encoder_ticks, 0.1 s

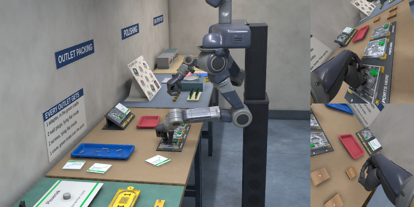R joints -66 -47 95 106 75 -77 -44, 346 -397 126, 1 0 -100, 87 49 0, 0, tips 17 40 106, 19 51 107, 6 43 69, -10 41 61, -21 40 55. L joints 31 -25 -21 110 40 -72 -72, 319 62 15, 6 -22 -97, -60 77 -21, 1, tips 18 -35 106, 19 -56 108, 6 -45 64, -10 -42 58, -22 -41 53. Torso joints 632. Base. Camera -10 1887 756, 20 -94 -28, -98 -19 -4
1302,1509,3124,3256,2898,1174,1543,0,17,40,106,19,51,107,6,43,69,-10,41,61,-21,40,55,2403,1767,1808,3301,2500,1231,1230,1,18,-35,106,19,-56,108,6,-45,64,-10,-42,58,-22,-41,53,632,0,0,2048

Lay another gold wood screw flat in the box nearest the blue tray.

1302,1509,3124,3256,2898,1174,1543,0,17,41,105,19,50,106,6,43,69,-10,42,61,-21,40,55,2403,1767,1808,3301,2500,1231,1230,3,18,-34,106,18,-60,108,6,-44,71,-10,-42,62,-22,-40,56,632,0,0,2048
